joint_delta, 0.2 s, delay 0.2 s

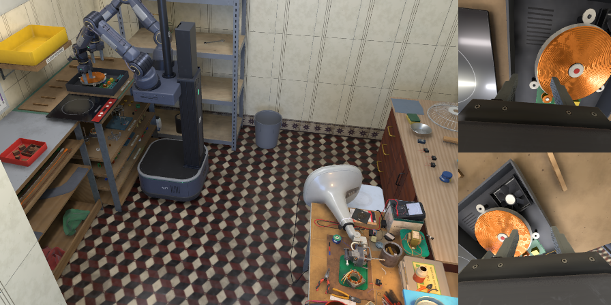R joints -9 45 0 87 -21 53 48, 528 -132 140, 0 6 -100, -44 -90 -5, 59. L joints -20 52 -8 89 -15 45 26, 510 66 94, 0 -5 -100, 1 -100 5, 60. Torso joints 558. Base. Camera -831 2178 1316, 14 -77 -62, -98 -19 1

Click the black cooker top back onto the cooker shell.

R432528552523492471535501 L630429510584497445380500 B500500500
